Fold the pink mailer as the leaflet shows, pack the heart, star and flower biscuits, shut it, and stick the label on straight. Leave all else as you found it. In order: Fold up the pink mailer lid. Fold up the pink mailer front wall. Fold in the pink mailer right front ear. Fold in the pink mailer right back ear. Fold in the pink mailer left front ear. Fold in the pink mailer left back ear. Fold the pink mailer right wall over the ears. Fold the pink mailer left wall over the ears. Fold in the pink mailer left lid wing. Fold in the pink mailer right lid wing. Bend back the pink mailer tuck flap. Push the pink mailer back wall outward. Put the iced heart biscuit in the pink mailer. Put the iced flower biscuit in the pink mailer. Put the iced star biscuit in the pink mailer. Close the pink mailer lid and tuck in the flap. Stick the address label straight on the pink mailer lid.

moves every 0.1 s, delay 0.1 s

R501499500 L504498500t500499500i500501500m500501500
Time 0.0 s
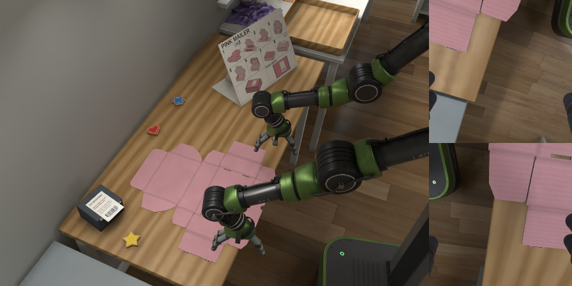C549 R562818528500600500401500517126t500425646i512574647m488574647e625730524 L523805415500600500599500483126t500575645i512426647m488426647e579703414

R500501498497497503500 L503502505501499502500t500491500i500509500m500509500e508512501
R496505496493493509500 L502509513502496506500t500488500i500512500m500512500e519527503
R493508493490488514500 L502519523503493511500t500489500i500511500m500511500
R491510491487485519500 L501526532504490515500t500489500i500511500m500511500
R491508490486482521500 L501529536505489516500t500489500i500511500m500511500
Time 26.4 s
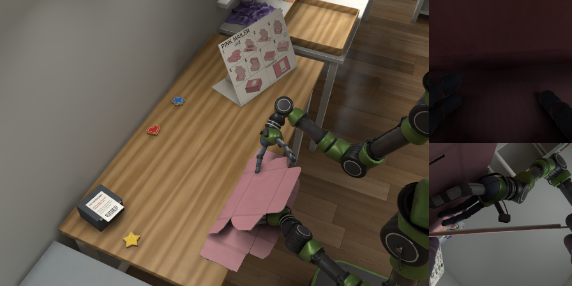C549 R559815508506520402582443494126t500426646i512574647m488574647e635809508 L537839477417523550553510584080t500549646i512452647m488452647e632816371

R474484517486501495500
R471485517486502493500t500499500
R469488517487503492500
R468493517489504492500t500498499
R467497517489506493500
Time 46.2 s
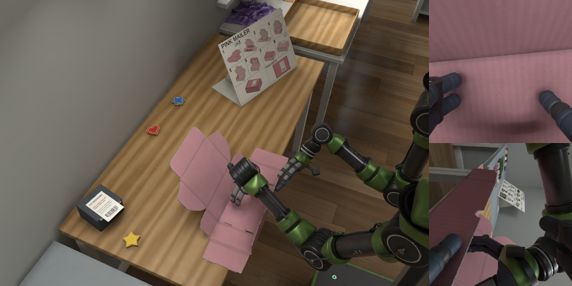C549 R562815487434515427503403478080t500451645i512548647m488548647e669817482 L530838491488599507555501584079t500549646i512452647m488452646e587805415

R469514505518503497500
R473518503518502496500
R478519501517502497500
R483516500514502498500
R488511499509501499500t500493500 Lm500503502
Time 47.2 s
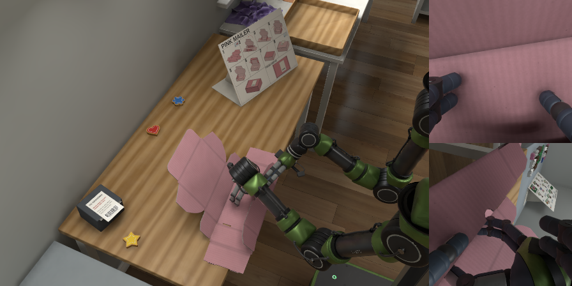C549 R550820489432535436497411455075t500456646i512548647m488548647e661817486 L530838491487599507555502583082t500549646i512452647m488448647e587805415

R536486497480497505500 Lm500509502
R540492500483496504500 Lt500500499m500509501
R544499506486495503500t500498499 Lm500510501
R541504511494494503500t500502499
R534508514505493502500t500506500 Lt500499500m500511501
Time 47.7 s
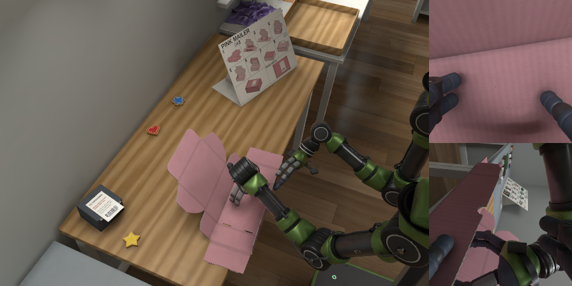C549 R564816489434514427503403478089t500442645i512548647m488548647e669817481 L530838491487599506555502583082t500550645i512452647m488449646e587805415

R526510514515493502500t500508501
R520511514521493501500
R517511513523493501500 Lt500498501m500512502
R515510512522493501500t500502500
R511508510517495501500 Lm500513502
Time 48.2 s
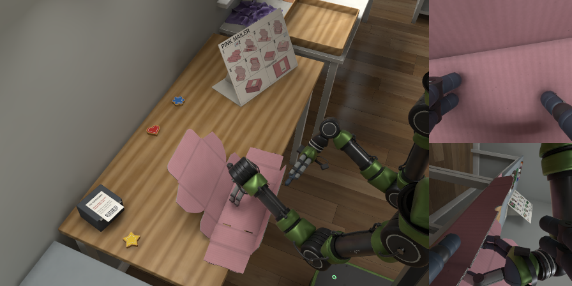C549 R574820495440525424509408463081t500450646i512548647m488548647e672817478 L530838491487599506555502583082t500550645i512452647m488449646e587805415

R507505506511497500500
Lt500498500m500514501
R501500500502499500500 Lt500497500m500515501
hold
Lm500516501
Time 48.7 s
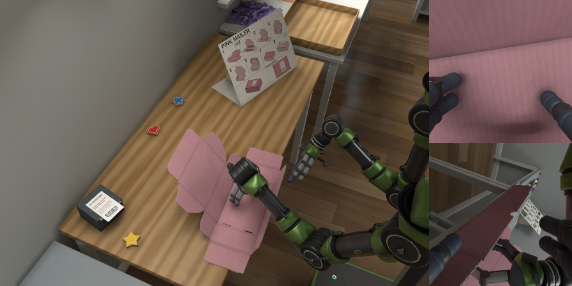C549 R577822498443536426511414450080t500451646i512548647m488548647e672817478 L530838491487599506555502583082t500550645i512452647m488449646e587805415

hold
R503504501503499500500 L503504499m500516501
R507510504507497499500 L504494499t500497501m500517501
R511516507511495499500 L511490498502498499500
R514518508513494498500 L524490498503496500500t500500501m500514500
R513515507512494499500 L536492496502494501500t500502500m500496500
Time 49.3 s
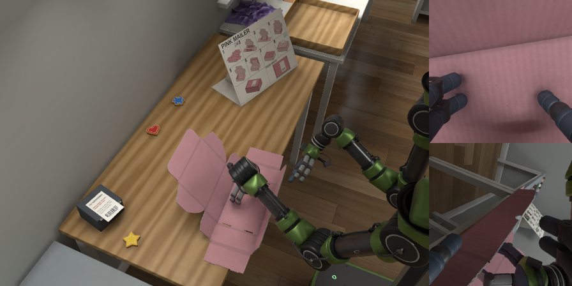C549 R579825499446542427513418444080t500451646i512548647m488548647e673817477 L531837491488599507555501584072t500547646i512452647m488464647e589806414

R509509504508496499500 L544498495502492501500m500489500
R505505501 L546501495501492502500m500487499
L544503495501493502500
L538503494
L529502491501499501500
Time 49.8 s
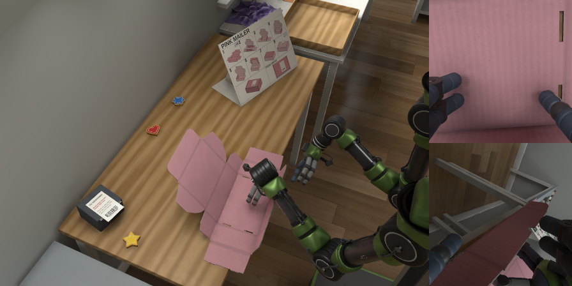C549 R582829501450549428515423438080t500451646i512548647m488548647e674817476 L546836490485599507547500588079t500549646i512452647m488454647e599811409

L520501489501502500500
L514500488500504500500
L512500488500505500500
L511499488500505500500
L510500490500505500500
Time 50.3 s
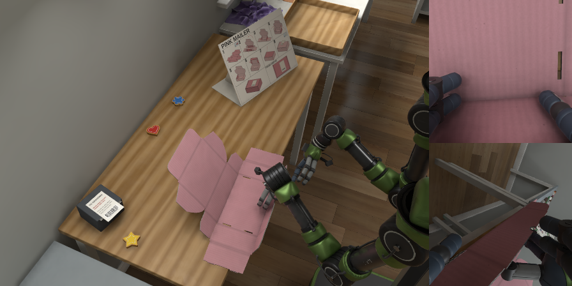C549 R582829501450549428515423438080t500451646i512548647m488548647e674817476 L555836486484598508549500587079t500549646i512452647m488452646e605814403

Lt500500499
L497499495501502502500
L485498495503502505500
L472497493505502509500
L461496492507502513500
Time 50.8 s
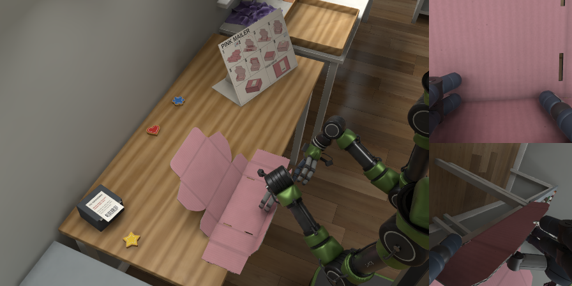C549 R582829501450549428515423438080t500451646i512548647m488548647e674817476 L555836484483598510553500585079t500549645i512452647m488452646e606814401

L455495491508503516500
L452495490509503517500
L454498490507503515500
L458505489506502512500
L468511491
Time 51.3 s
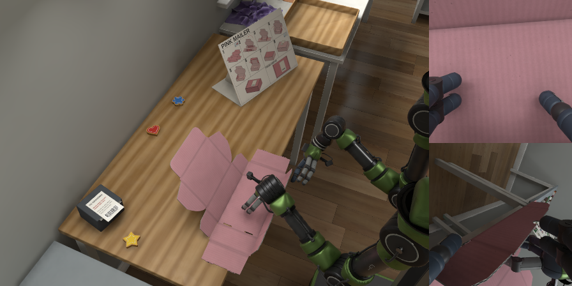C549 R582829501450549428515423438080t500451646i512548647m488548647e674817476 L538835481465592520556502583079t500549645i512452647m488452646e605815398

L480516494
L490515497501500502500
L497511498
hold
R499500500 Lm500498502
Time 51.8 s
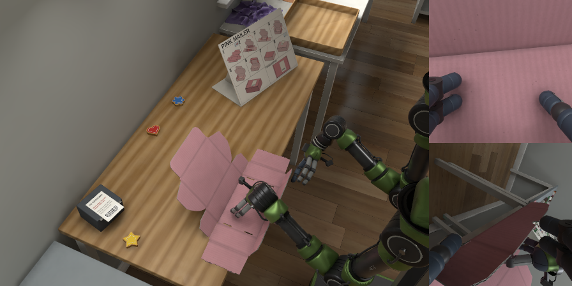C549 R582829501450549428515423438080t500451646i512548647m488548647e674817476 L529838478459588523556505583079t500549645i512452647m488453645e604815397

Lt500500501
Lm500497503
Lt500500501
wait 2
R498500500 Lm500496502
Lm500495502
R498500500
